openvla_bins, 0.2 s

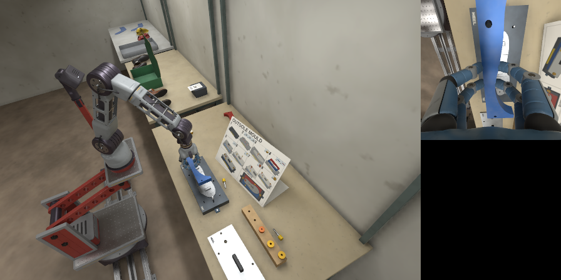R -99 130 1158, 11 71 70, 91 -36 22, 21, tips 18 -19 146, 18 18 146, -18 13 146, -18 -18 146. Base. Camera 1035, -11 -71 -69

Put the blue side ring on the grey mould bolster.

123 153 108 128 127 127 12 128 128 128 128 128 128 128 128 128 128 128 128 128 128 128
